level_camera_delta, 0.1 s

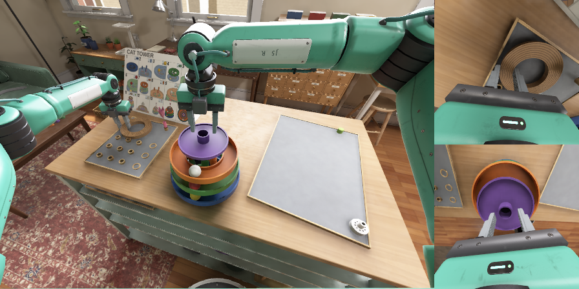R -37 324 385, 0 100 0, 100 1 -8, 50. L -431 526 640, -2 100 0, 100 2 1, 29. Base. Camera 559, 0 71 70, 100 0 0

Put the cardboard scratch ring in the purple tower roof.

R532487511501502501500 L501467500500500500494 B500500500
